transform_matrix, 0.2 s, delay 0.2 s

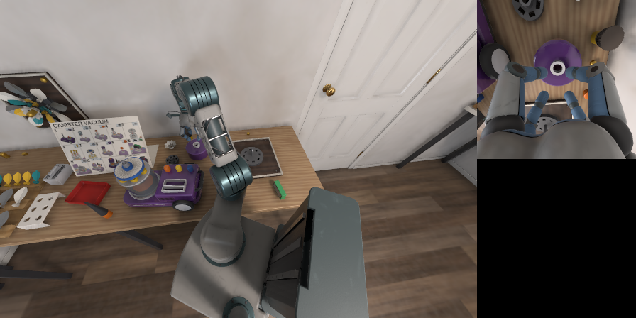R 440 -437 149, -1 1 -100, -39 -92 0, 53, tips 0 -36 157, 36 0 158, 0 36 158, -36 0 157. Base. Head -69 52. Camera -33 92 777, 22 -57 -79, -93 -36 0
matrix: 0.921 -0.389 -0.010 0.440 -0.389 -0.921 0.008 -0.437 -0.013 -0.004 -1.000 0.149; gripper: 0.053; thumb: 0.000 -0.036 0.157; index: 0.036 0.000 0.158; middle: 0.000 0.036 0.158; ring: -0.036 0.000 0.157
base: 0.000 0.000 0.000
head: -1.204 0.907

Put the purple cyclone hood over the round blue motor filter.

matrix: 0.921 -0.389 -0.001 0.445 -0.389 -0.921 0.001 -0.439 -0.001 -0.001 -1.000 0.124; middle: 0.000 0.037 0.158; ring: -0.037 0.000 0.157
